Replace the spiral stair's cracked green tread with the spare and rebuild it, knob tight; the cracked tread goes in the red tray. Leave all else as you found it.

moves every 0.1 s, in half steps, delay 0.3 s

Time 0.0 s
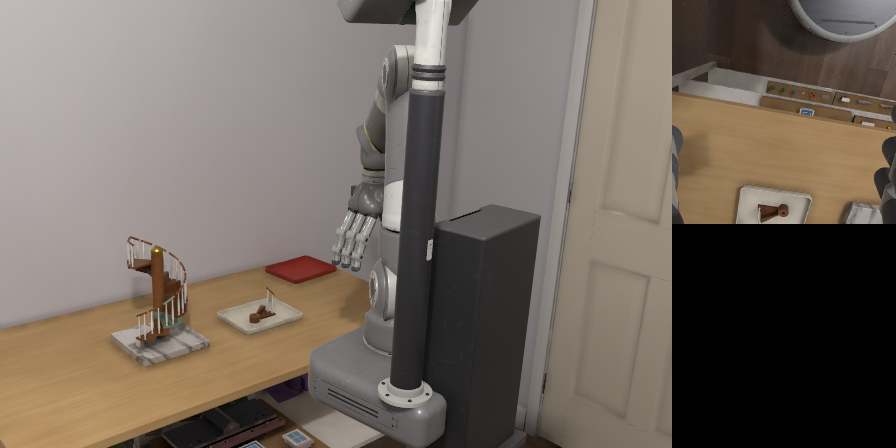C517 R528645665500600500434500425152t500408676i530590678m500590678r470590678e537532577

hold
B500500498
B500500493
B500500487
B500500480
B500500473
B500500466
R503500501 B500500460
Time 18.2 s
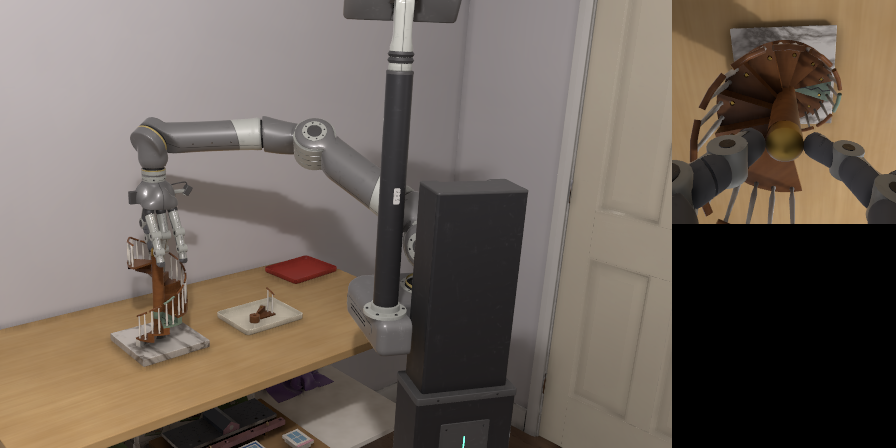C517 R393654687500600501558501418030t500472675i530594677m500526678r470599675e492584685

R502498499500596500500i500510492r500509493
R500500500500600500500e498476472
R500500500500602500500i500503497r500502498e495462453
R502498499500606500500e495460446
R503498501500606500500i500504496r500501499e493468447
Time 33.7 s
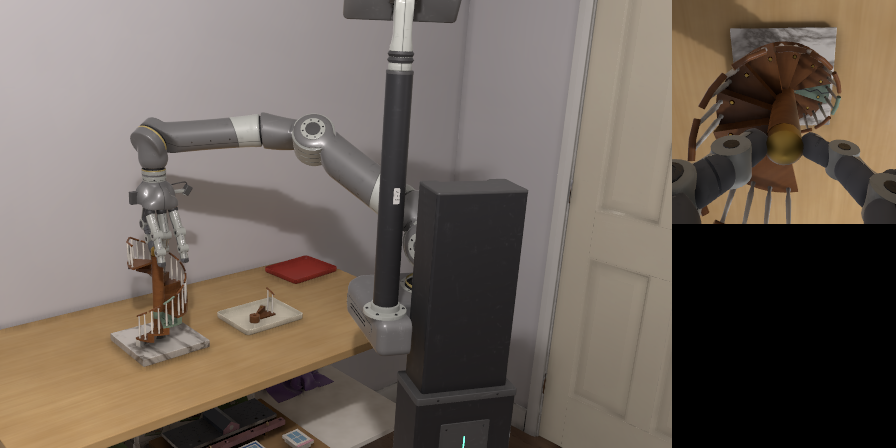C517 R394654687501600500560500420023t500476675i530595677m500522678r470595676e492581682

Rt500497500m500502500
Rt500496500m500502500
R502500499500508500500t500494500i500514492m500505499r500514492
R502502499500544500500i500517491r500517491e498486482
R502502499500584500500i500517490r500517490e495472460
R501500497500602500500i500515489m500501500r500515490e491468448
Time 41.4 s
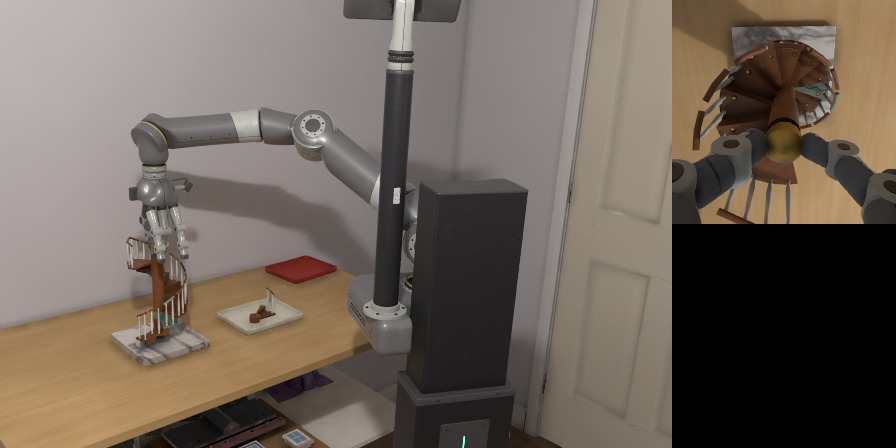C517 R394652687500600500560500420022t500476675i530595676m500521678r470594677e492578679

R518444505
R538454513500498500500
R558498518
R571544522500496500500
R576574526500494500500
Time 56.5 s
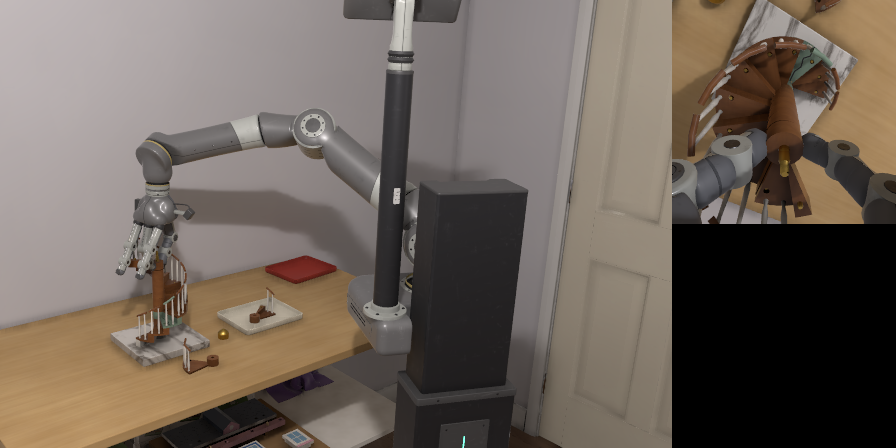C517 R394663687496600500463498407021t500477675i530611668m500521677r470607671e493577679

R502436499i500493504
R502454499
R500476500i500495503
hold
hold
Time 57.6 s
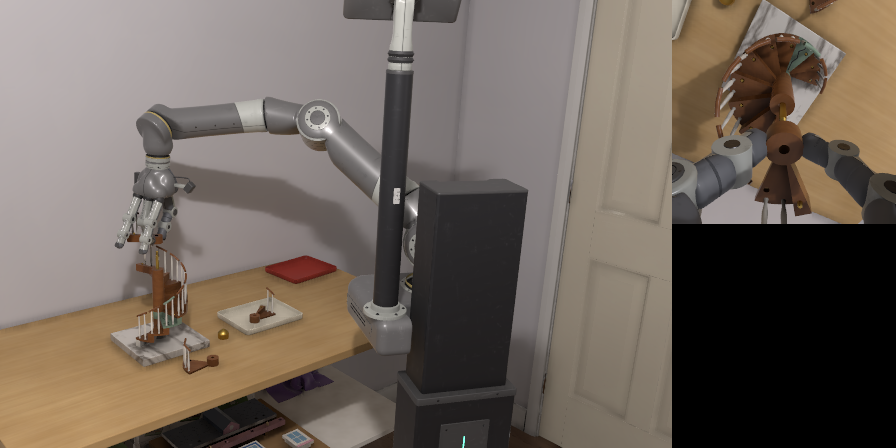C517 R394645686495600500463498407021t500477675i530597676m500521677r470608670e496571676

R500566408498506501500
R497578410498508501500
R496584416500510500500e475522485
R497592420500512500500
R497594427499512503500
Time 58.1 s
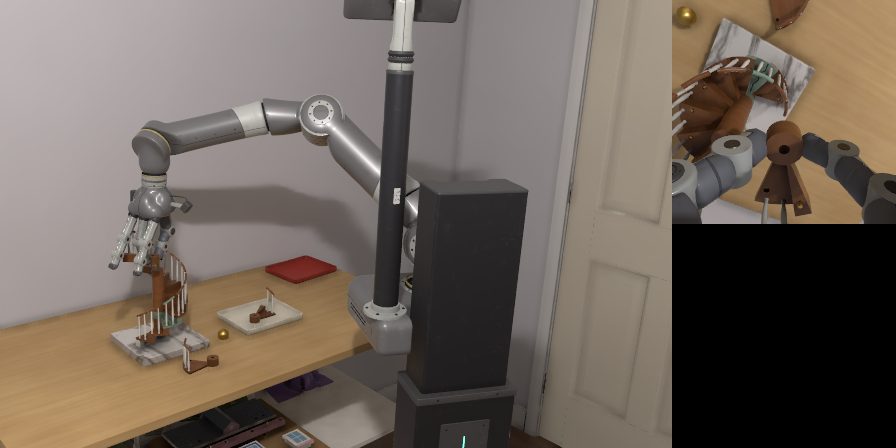C517 R396655666495600500459498409021t500477675i530597676m500521677r470608670e496567671

R495600436499510503500
R496604445498510501500
R496606455498508501500
R498602465501506502500
R500592476501504502500
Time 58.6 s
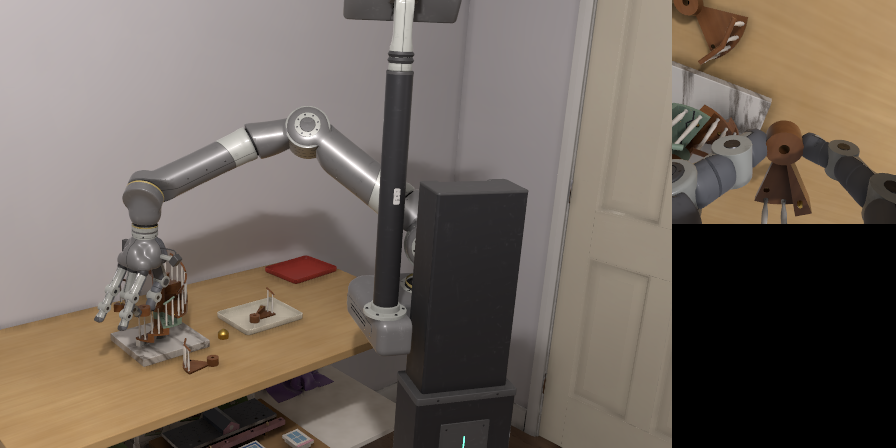C517 R394681645495600501450498414021t500477675i530597676m500521677r470608670e487575666

R500582486499502503500
R498568494499502503500
R501554497
R501538497
R500524500
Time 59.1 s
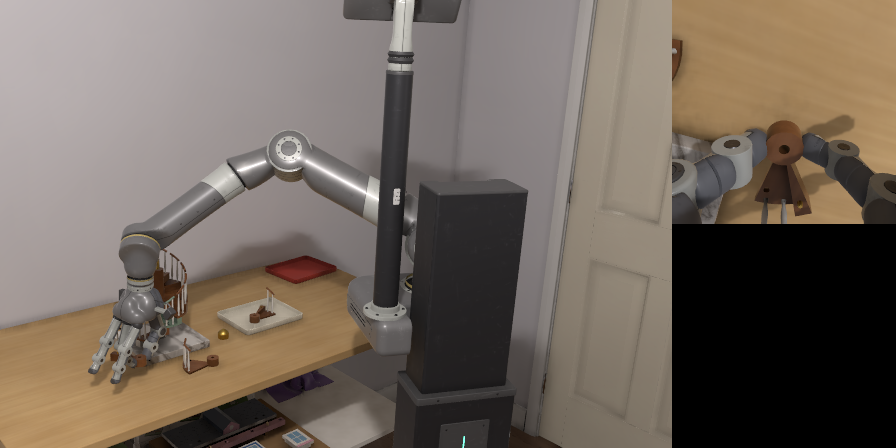C517 R394707636495600501445498417021t500477675i530597676m500521677r470608670e478588662

R501512502
hold
hold
Rt500511496m500481493
Rt500499500m500499500
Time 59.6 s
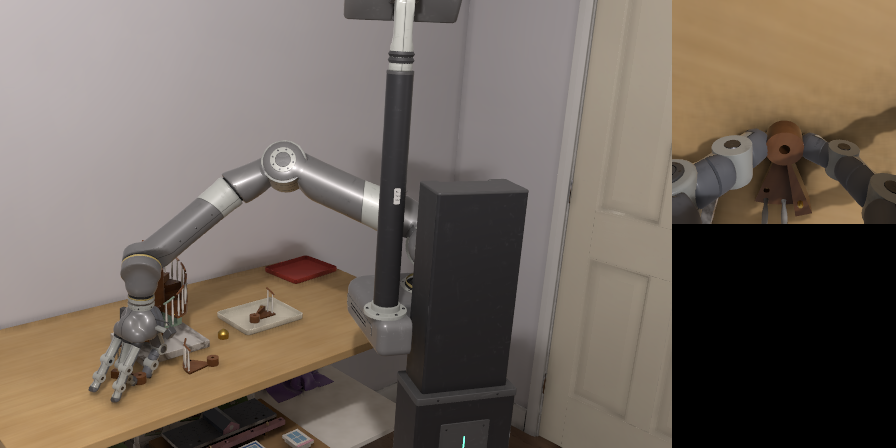C517 R394716636494600502444498417021t500477675i530597676m500521677r470608670e476594661

Rt500498500m500501500
Rt500497500m500502500
Rt500496500m500503499
R499502503t500490501i500508496m500508500r500505497
R501486502t500483502i500515491m500514500r500509494e505496511
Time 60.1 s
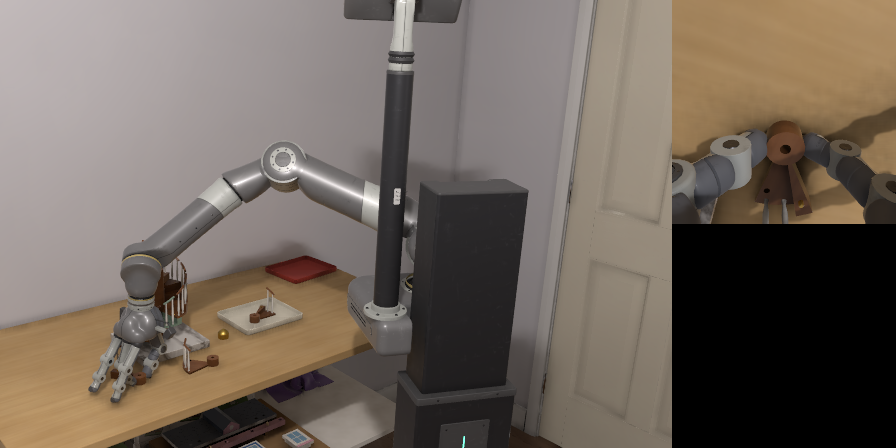C517 R394717636494600502445498417024t500476674i530597676m500524678r470608670e476594661

R503464505t500481502i500519488r500507495e511480512
R508434516500504500500t500490501i500516488m500506500r500506495
R514414527499508498500t500498500i500511492r500508493
R509402549498512497500t500502500r500505496
R505396569498518497500i500503497r500506495
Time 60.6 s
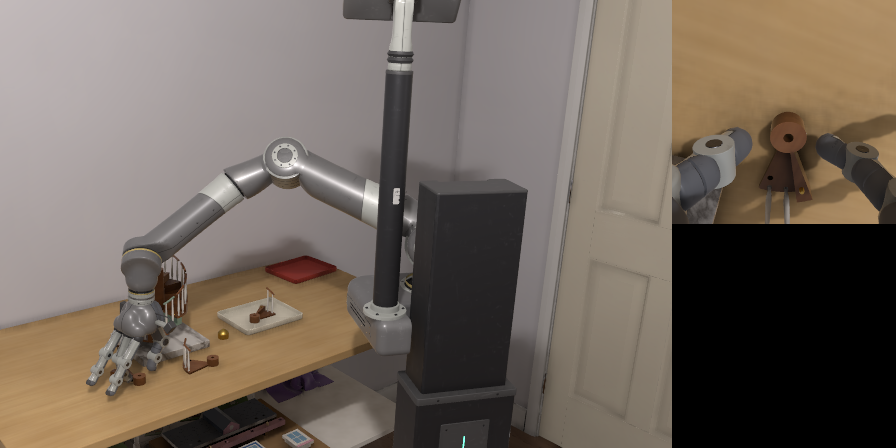C517 R394711637494600502444498417053t500461676i530614666m500537678r470615665e477592663

R502396581498524494500i500505496
R499398585498528494500r500505496
R496402587498528494500i500504497r500505496
R496402590498524494500i500505496
R496404590498516497500i500504496r500502498
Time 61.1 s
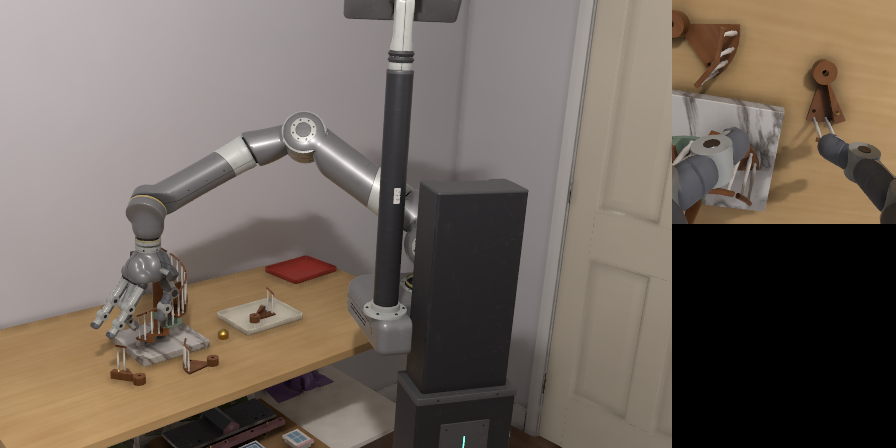C517 R396684653497600501431498427053t500461676i530618663m500537678r470620662e487577668

R495408588498510497500r500502498
R496416583i500503497
R495430568i500505496r500503497
R495450549
R498468533502502499500i500503497
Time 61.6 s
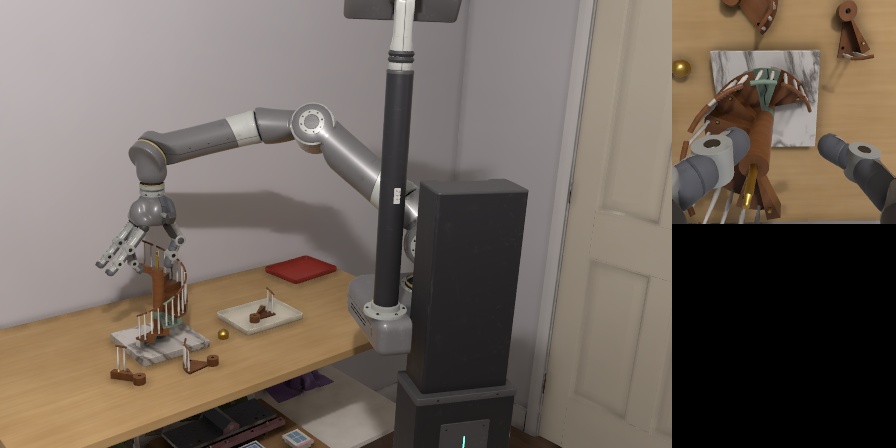C517 R394658677499600499420499440053t500461676i530621660m500537678r470622659e492572672

R498486516
hold
hold
R500512500t500504500m500497500r500503498
R501526502t500505500m500496500
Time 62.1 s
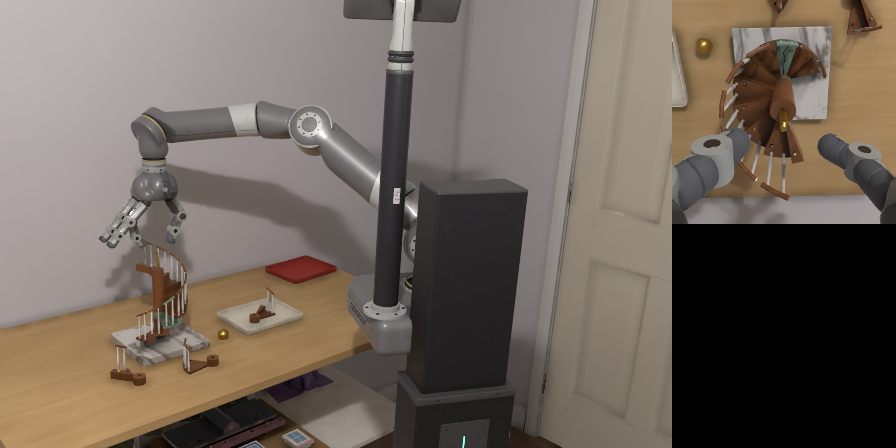C517 R394648687500600499420499440053t500461676i530625656m500537678r470622659e491574673

R501544502t500505500m500496500
R502558499t500505500m500496500e500514517
R502564499t500505500m500496500
R500560500501500502500t500505500m500496500
R500544500t500505500m500496500
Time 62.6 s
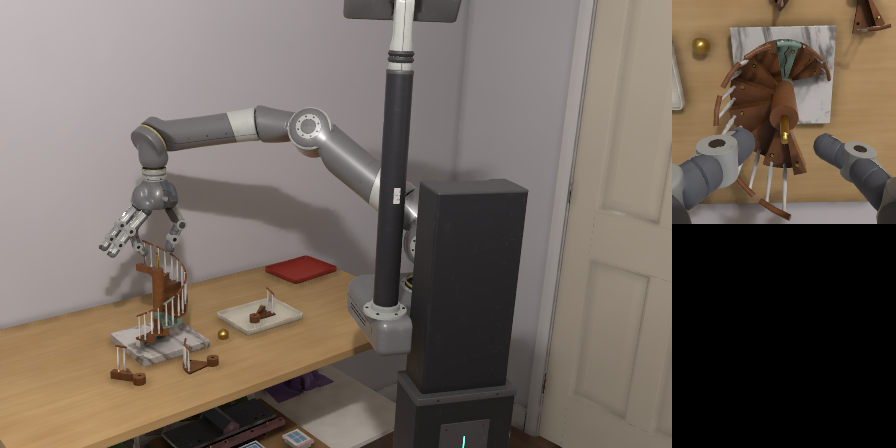C517 R394655687500600500420500440045t500465676i530625656m500533678r470624657e491575673

R502528499t500505500m500496500
R501514502500500500500t500505500m500496500
Rt500505500m500496500
Rt500505500m500496500
Rt500505500m500496500
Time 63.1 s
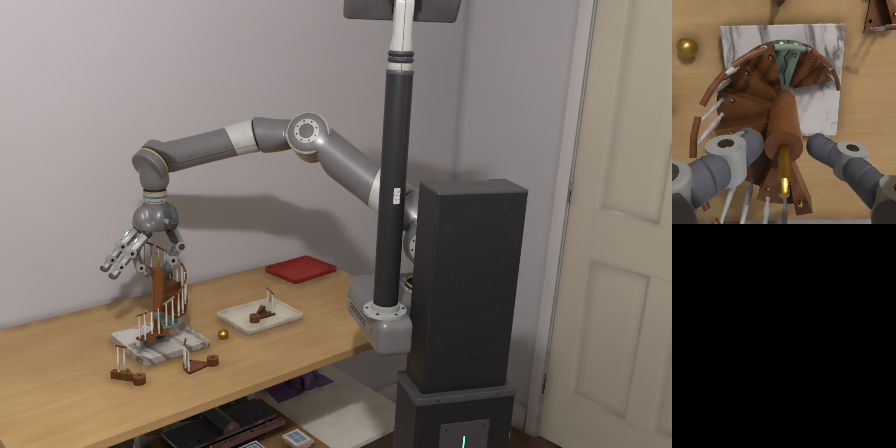C517 R394668687500600500420500440032t500472676i530625656m500527678r470625657e490579676

Rt500499500m500496500
Rt500508497i500497503m500489496r500497502
Rt500516493i500493506m500476490r500493506
Rt500524489i500493506m500467484r500492506
R502498499503498505500t500523490i500492506r500492506
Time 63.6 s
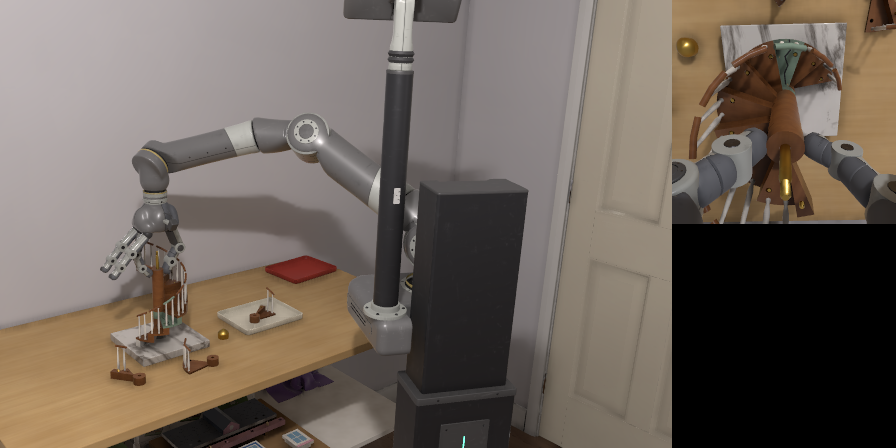C517 R394668687500600500420500440025t500475676i530625656m500524678r470624657e490579677

R502494499504496509500i500492506m500467485r500492506
R502484499i500492506r500492505
R502474499501500502500i500492505r500492505
R500458500i500492505r500492505
R500440500i500492505r500493504
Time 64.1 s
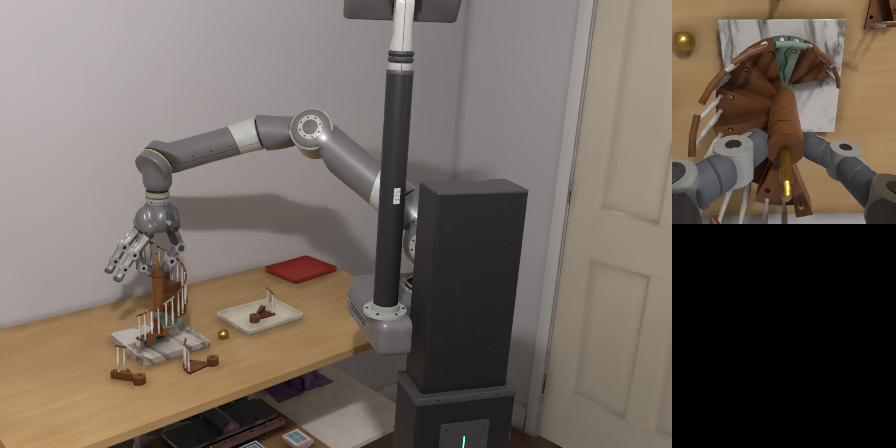C517 R394667687496600502421498439021t500478675i530614665m500522677r470613666e492576677

R502428499i500492505r500493504
R502430499i500492504r500493504
R500444500
R500464500t500522491i500496502r500494503
R500482500i500496501
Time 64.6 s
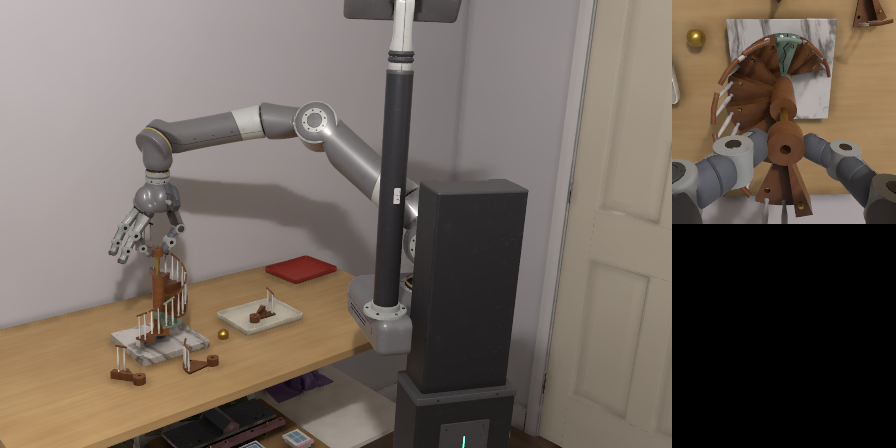C517 R394653687496600502421498439021t500478675i530602673m500522677r470602672e494572675

hold
hold
hold
R508486490
R516474477500498500500
R530474455500496500500
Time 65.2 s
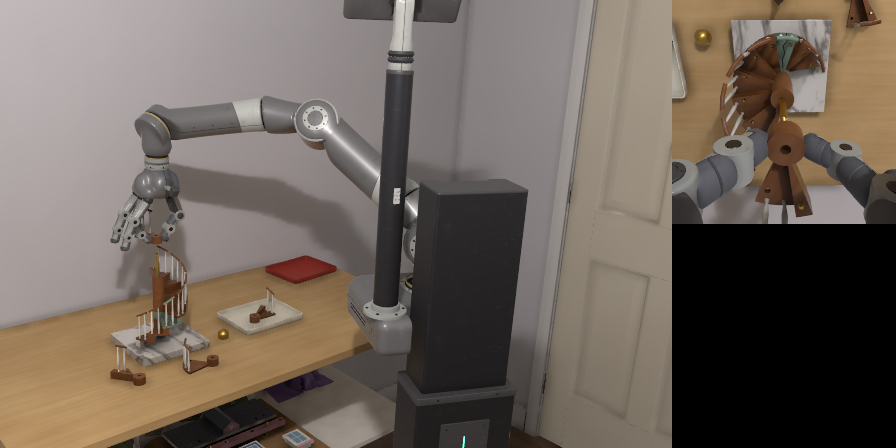C517 R394646687496600502421498439021t500478675i530594676m500522677r470595676e494570673

R541490436500496500500
R545520421500492500500e540456492
R548550414500490500500e534468494
R546572418499486498500
R542580423499484498500
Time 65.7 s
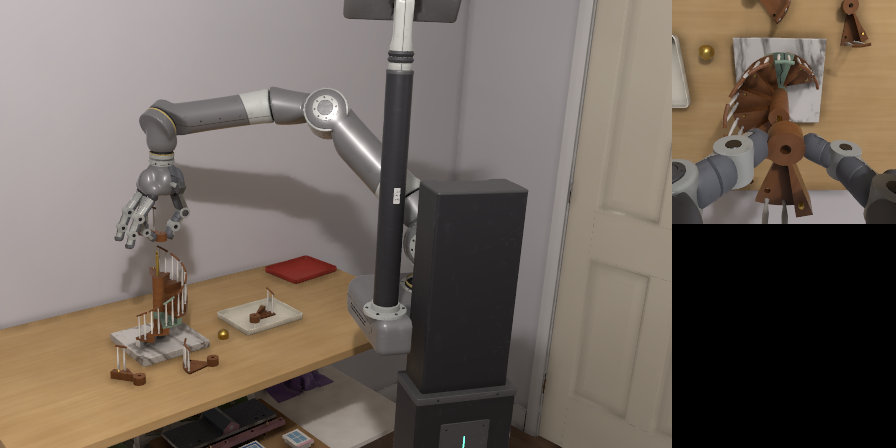C517 R400642678496600502422498437021t500478675i530594676m500522677r470595676e501562670

R538586428500482500500
R537592434500480500500
R532594437500478500500
R531596438500478500500
R531598443500482500500
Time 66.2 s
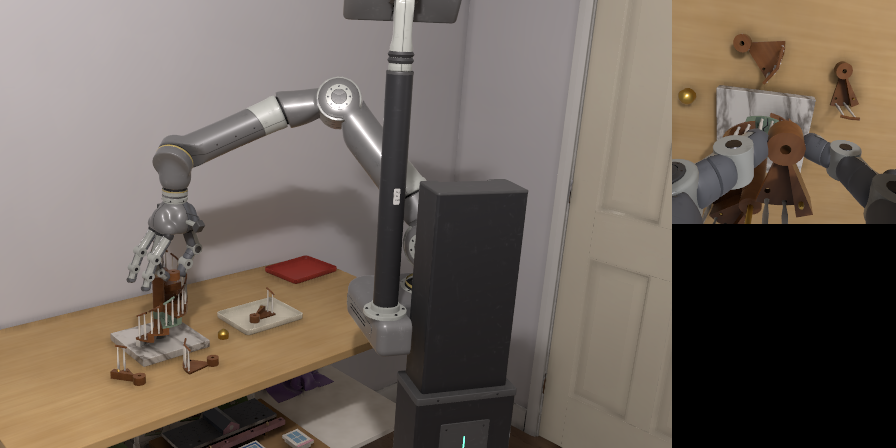C517 R412661656496600503431499427021t500478675i530594676m500522677r470595676e506557668

R529600447498484501500
R524598453498486501500
R522596458500490500500
R518586466500492500500
R512574475
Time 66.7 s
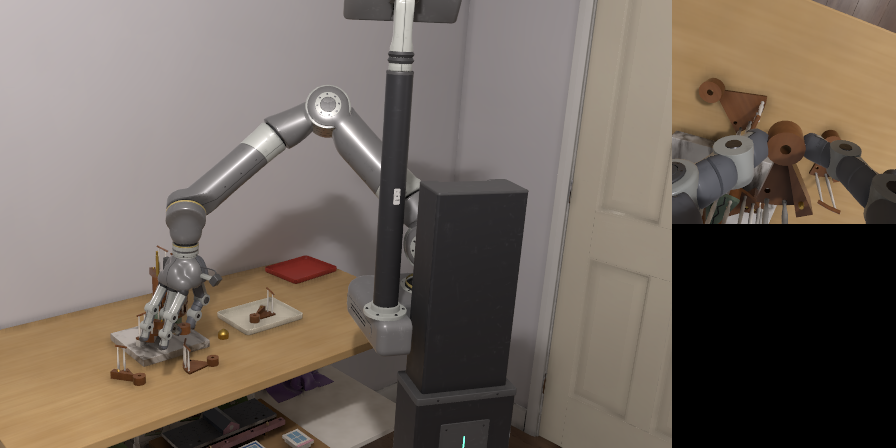C517 R420689640496600502446499416021t500478675i530594676m500522677r470595676e499562667

R510562486499498503500
R506550491499498503500
R502534496500498500500e483522504
R499522498
R500512500
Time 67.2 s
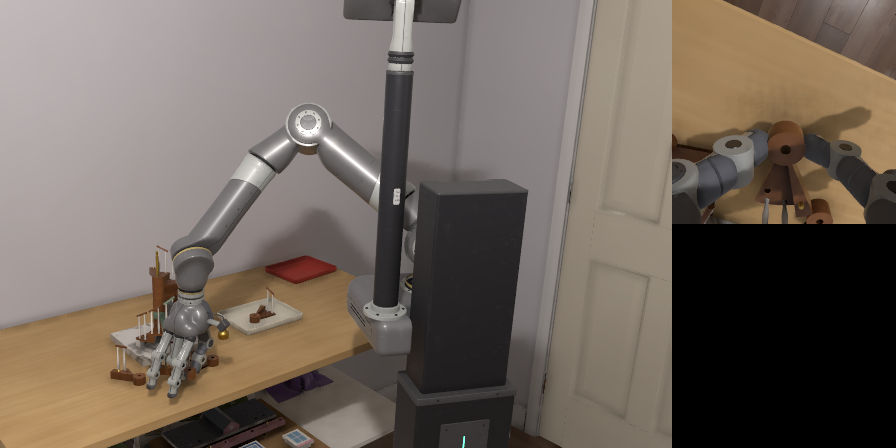C517 R424711631496600502451499413021t500478675i530594676m500522677r470595676e489572663

hold
hold
Rt500511496m500482493
Rt500501500m500499500
Rt500498500m500501500
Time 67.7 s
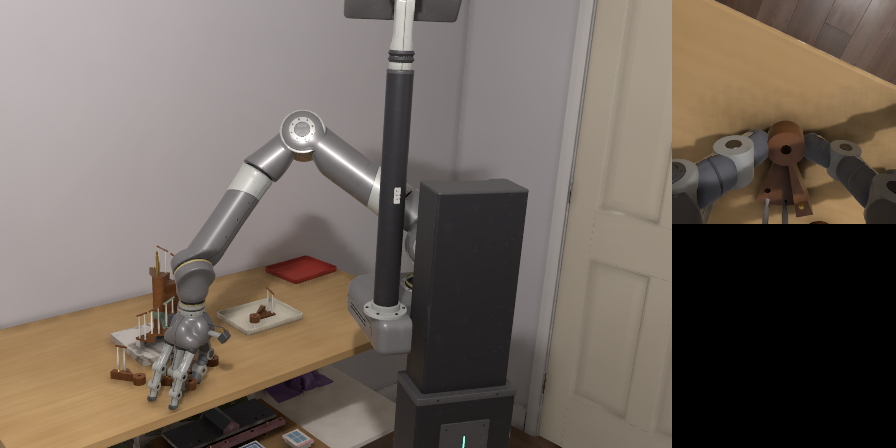C517 R424717631496600502452500412021t500478675i530594676m500522677r470595676e486576663

R501504502498500501500t500497500m500502500
Rt500496500m500503500
R501500502t500489501i500509496m500508500r500508496
R503486501t500482501i500519490m500513500r500519490
R499466503t500481501i500518490r500520488
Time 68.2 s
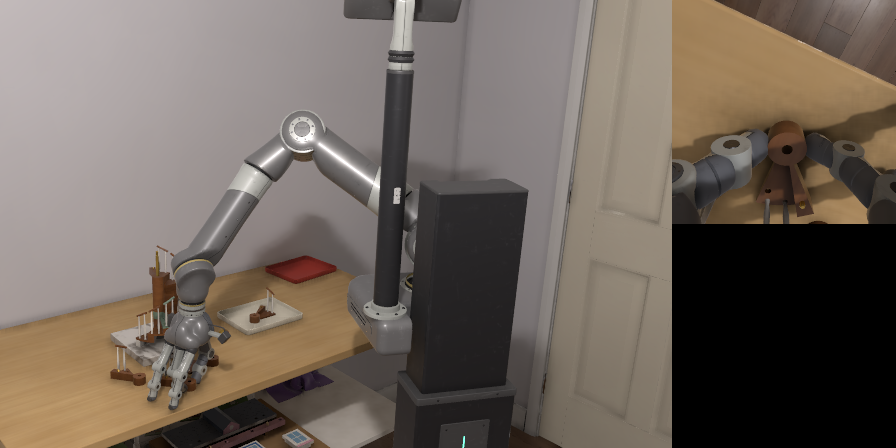C517 R424717631495600502452499412025t500477674i530594676m500525677r470595676e486576663

R491438516500504500500t500490501i500516490m500505501r500518488
R484422533500512500500t500498501i500513491r500512490
R473412552499520498500i500510492r500508493
R463408566499528498500t500502500i500506495m500499500r500505496
R458410574498538497500i500503497
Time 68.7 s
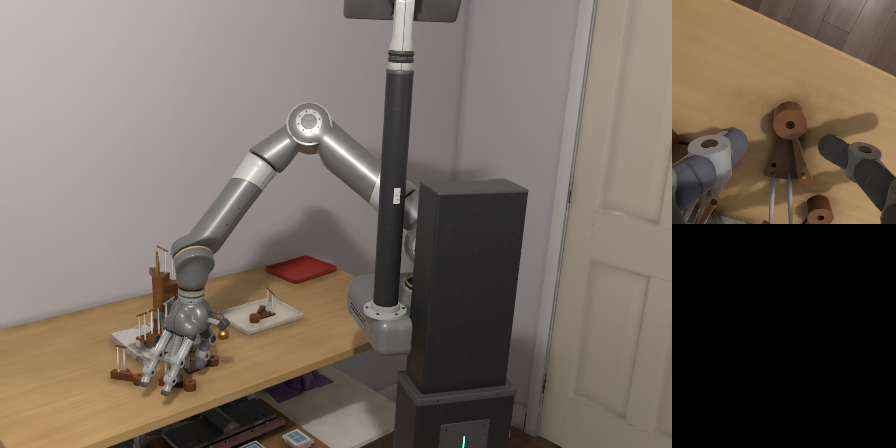C517 R423707633495600502450499413055t500459676i530616664m500538678r470618663e489571665

R458414577498546497500r500501499
R459418579499550496500i500501499
R458420577499554496500
R458422577499554498500
R457422580499552498500
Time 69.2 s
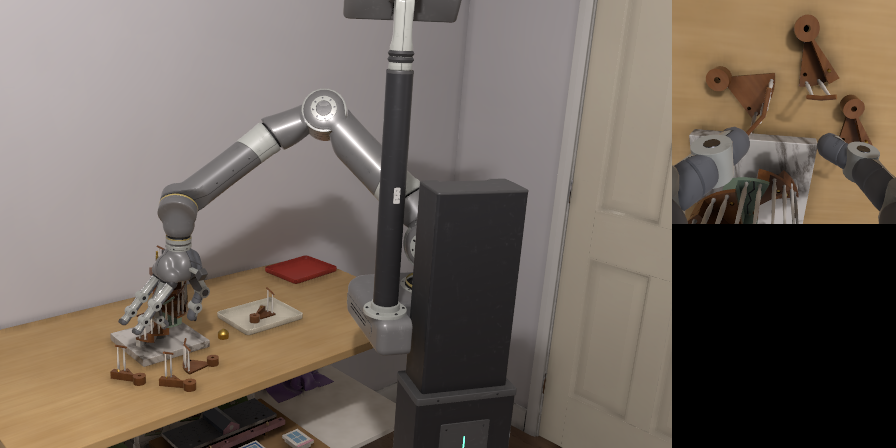C517 R413683652497600501424499435053t500461676i530624658m500537678r470624658e498564669

R457420582499544498500
R456422581499536498500
R458430574499526498500
R465444562500516500500
R475460546500510500500
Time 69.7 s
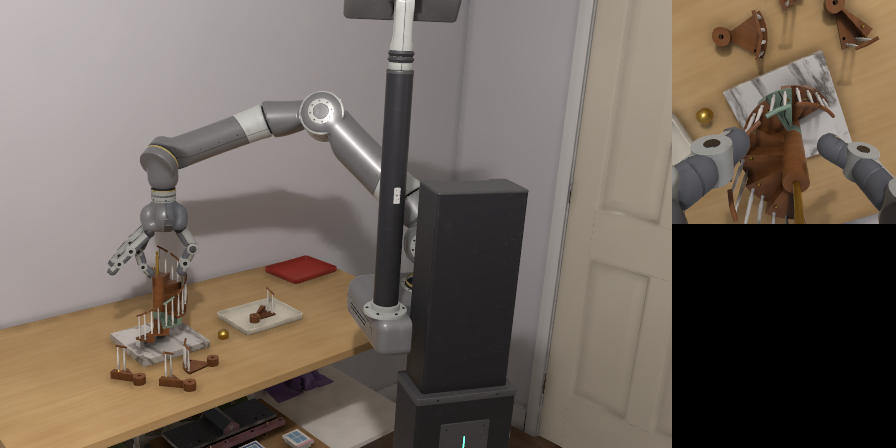C517 R401660674500600500403500477053t500461676i530625657m500537678r470624657e497565670

R486474529
R493488514503502501500
hold
R500500500
hold
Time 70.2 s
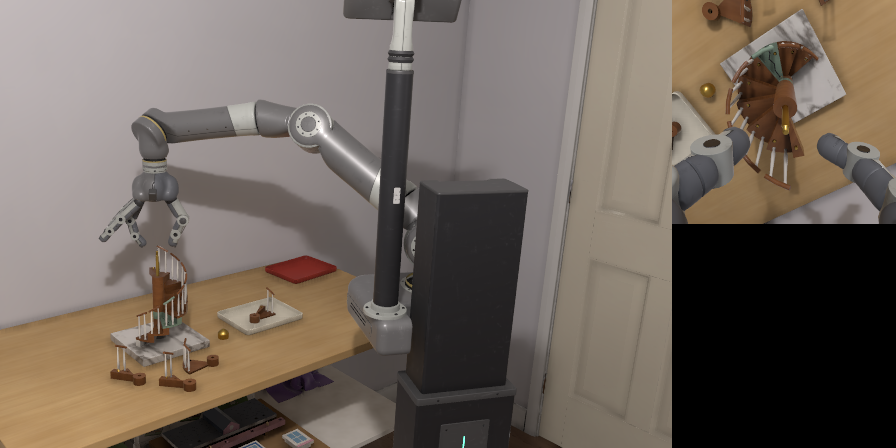C517 R394648687500600499401500489053t500461676i530625657m500537678r470624657e491572670

R500502500t500504500m500495500
R500514500t500505500
R500532500t500505500m500495500
R500554500t500505500m500495500
R500572500t500505500m500495500
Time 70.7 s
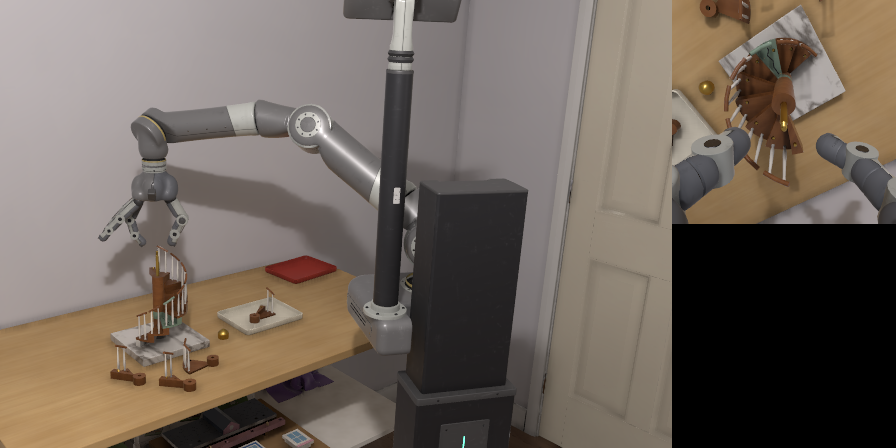C517 R394649687500600500401500489049t500462676i530625657m500535678r470624657e491573670

R502580499t500505500m500495500e495524521
R502574499t500505500m500495500
R501556502t500505500m500495500
R500534500t500505500m500495500
R500516500t500505500m500495500
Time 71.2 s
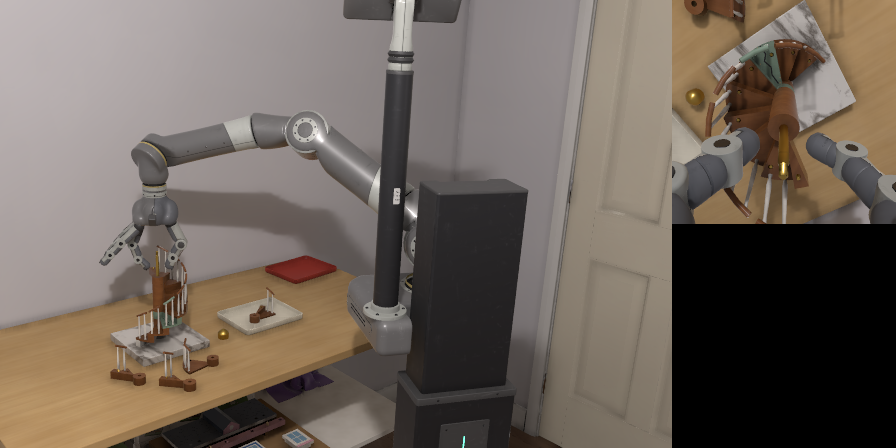C517 R394666687500600500401500489034t500469676i530625657m500527678r470624657e490577673

Rt500505500m500495500
Rt500504499i500499501m500494498
Rt500512496i500494505m500480492r500496504
Rt500520492i500493506m500468485r500493506
Rt500523490i500493506m500465482r500493506
Rt500523490i500492506m500465483r500492506
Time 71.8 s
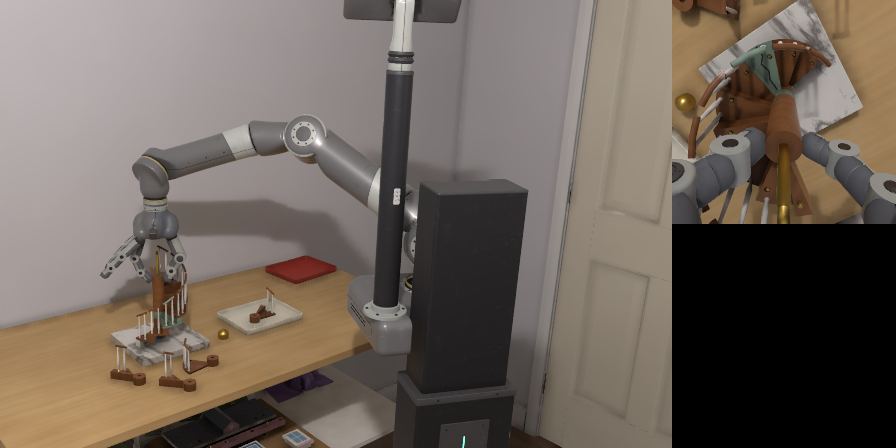C517 R394673687500600500401500489024t500475676i530625657m500522679r470624657e489579675

Ri500492506r500492506
R502498499504498502500i500492506r500492506
R502494499506496506500i500492505r500492505
R502482499505498504500i500492505r500492505
R500468500i500494504r500492505
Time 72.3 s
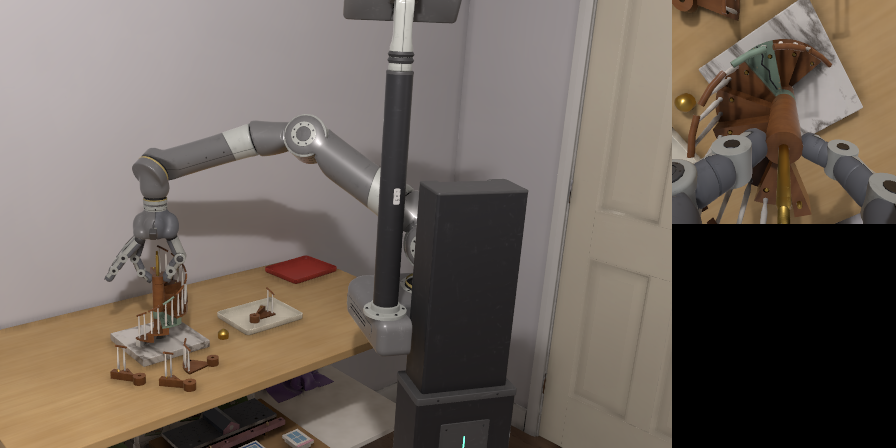C517 R394673687500600500401500489021t500476675i530614666m500521678r470614665e489579675

R500448500i500494503r500492505
R500428500
R502414499
R500414500i500496502
R500432500
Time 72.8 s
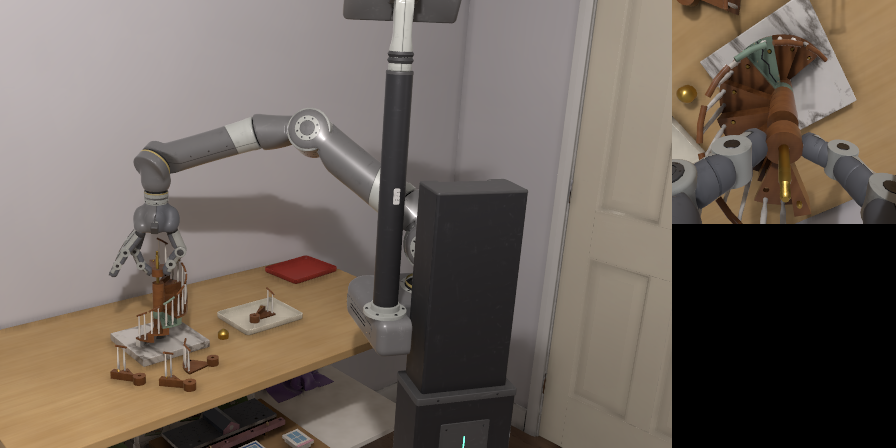C517 R394666687498600504401498488021t500477675i530603673m500521678r470602673e491575673

R500456500i500496502
R500478500
hold
R501500502
hold
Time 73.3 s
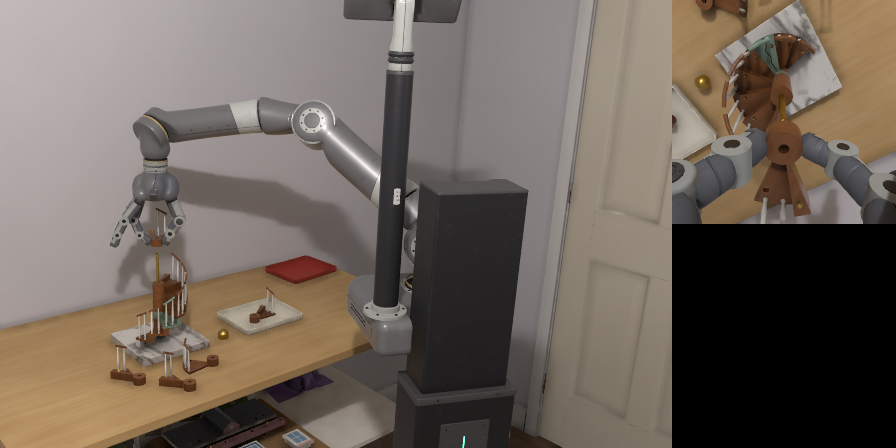C517 R394647687497600503401498488021t500477675i530597676m500521678r470599675e493570670

hold
hold
R513492491
R528486481500502500500
R554488473500506500500
R577500467500510500500
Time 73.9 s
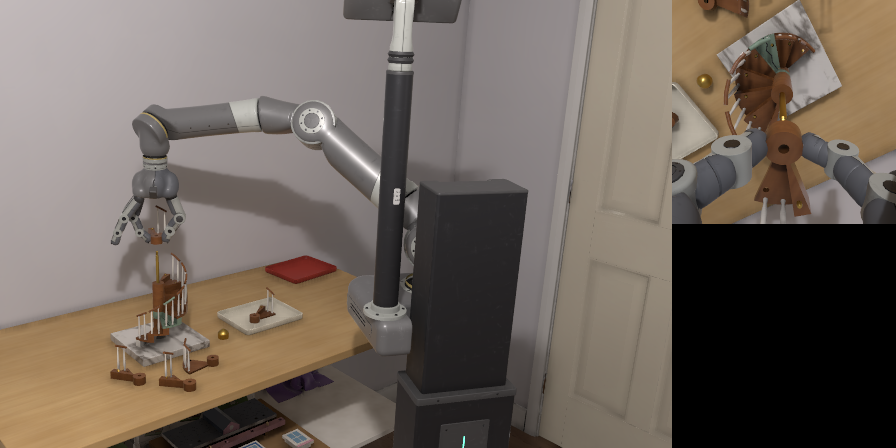C517 R394646687498600503401498488021t500477675i530596676m500521678r470599675e493570669

R596516467500514500500
R605526465500518500500
R607538466499522498500
R607550466499528498500
R604564468499536498500
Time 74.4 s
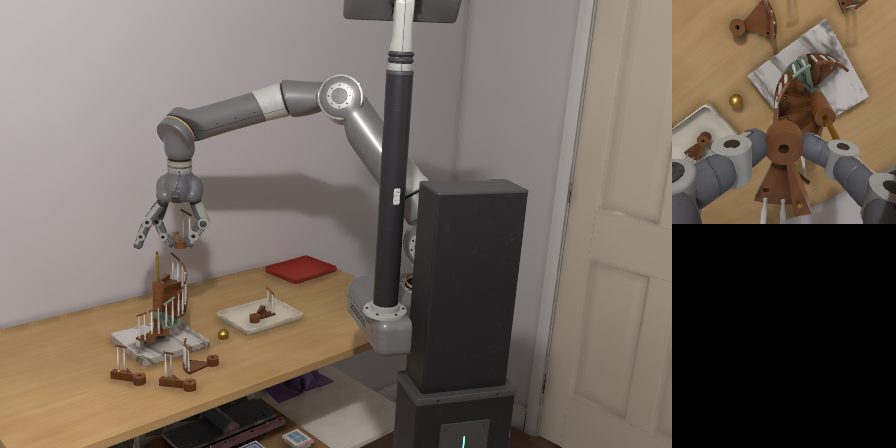C517 R413647679497600504400497497021t500477675i530596676m500521678r470599675e508555667

R599572472501540497500
R591580474501540497500
R585586476499540498500
R576594480499538498500
R565602482499534498500
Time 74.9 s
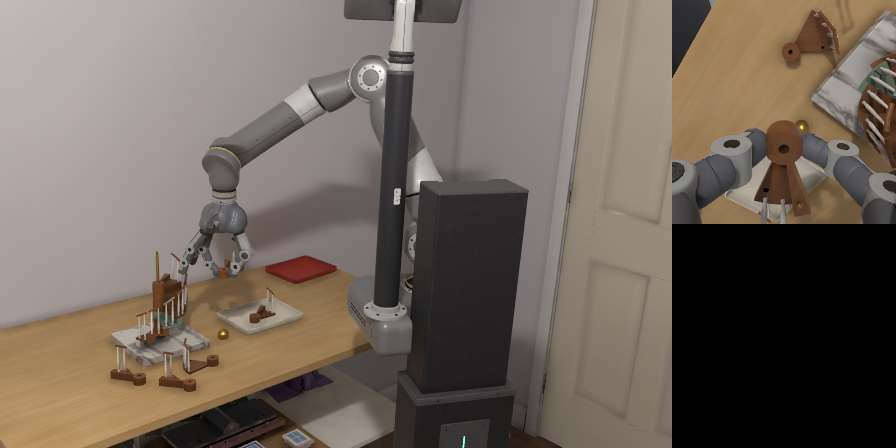C517 R441663670499600505404498528021t500477675i530596676m500521678r470599675e525542660

R552610484499530498500
R543612488500524500500
R530602491500516500500
R520590494500512500500
R511578498501508502500
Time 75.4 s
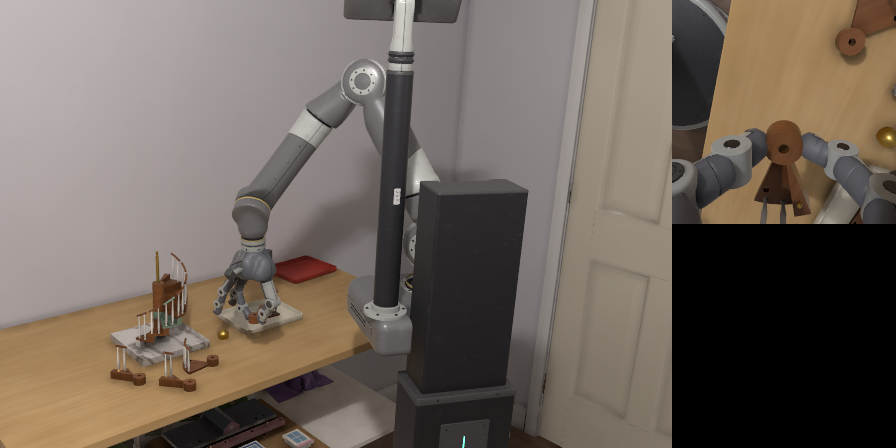C517 R459692665502600504419499558021t500477675i530596676m500521678r470599675e521544660

R506566498501504502500
R504546499500502500500
R503530501e478518507
R500516500
R500504500
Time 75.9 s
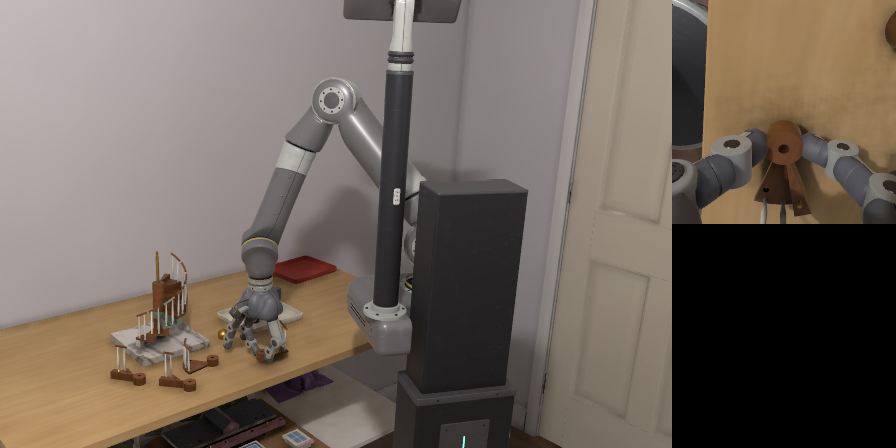C517 R464714664503600504424500565021t500477675i530596676m500521678r470599675e505555662

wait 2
Rt500514495i500499500m500477491
Rt500502499i500499500m500496499
Rt500499500i500501500m500501500
Rt500498500i500501500m500502500
Rt500497500m500503500
R500500500t500493500i500505497m500507500r500505497
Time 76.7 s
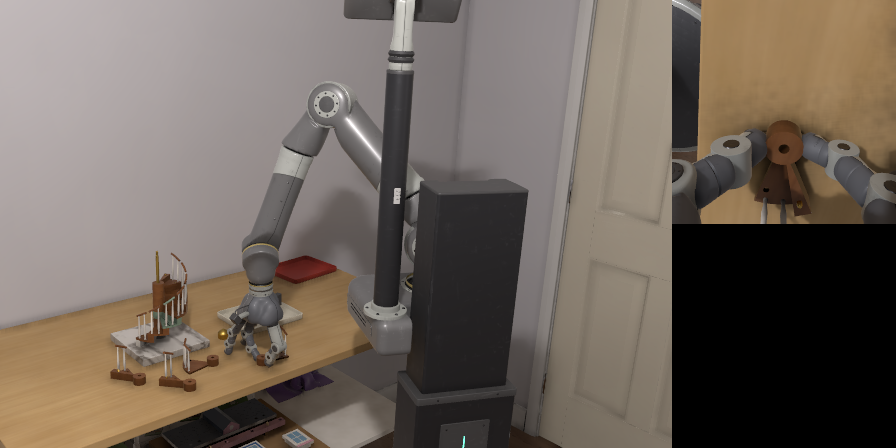C517 R464716664503600504424499565023t500476675i530595676m500522678r470599675e502557663

R500484500t500484501i500516491m500515500r500514491
R496464498t500482501i500520487m500517500r500519487
R485436488t500491501i500516489m500508500r500516489
R472418476t500498500i500514490m500501500r500512491
R455402473i500509493r500508494
R443392476i500506495r500505496
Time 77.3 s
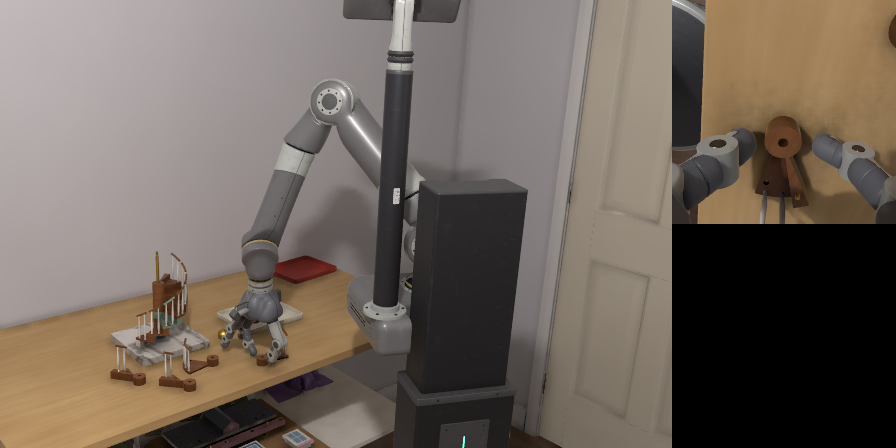C517 R463713664503600504424499565049t500463675i530609669m500536678r470611668e505555663

R435390486t500501500i500503497
R427394496r500501499
R421398508
R415402517
R413410528498494501500r500502498
